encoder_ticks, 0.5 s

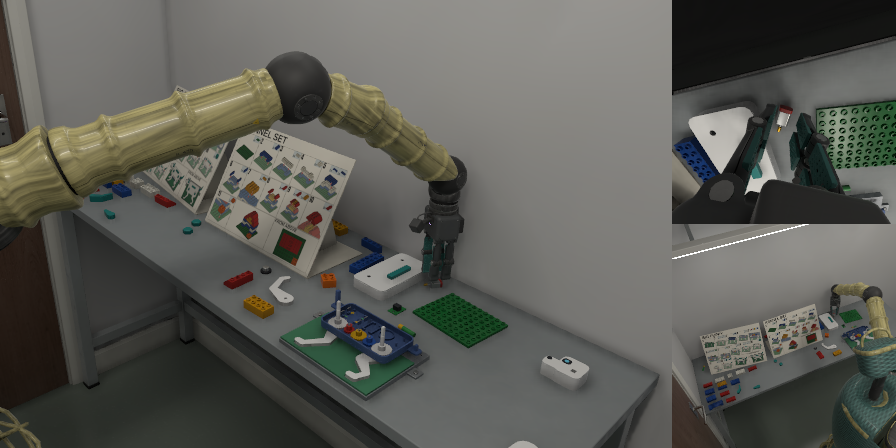R joints 116 40 5 59 -26 -56 28, 826 -715 49, -1 0 -100, -75 -66 1, 30. Torso joints 634. Base. Camera -466 -1082 781, 81 40 -43, 45 -89 3
3372,2505,2099,2714,1751,1412,2371,30,634,0,0,2048

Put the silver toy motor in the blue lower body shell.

3366,2505,2101,2713,1753,1418,2370,30,634,0,0,2048
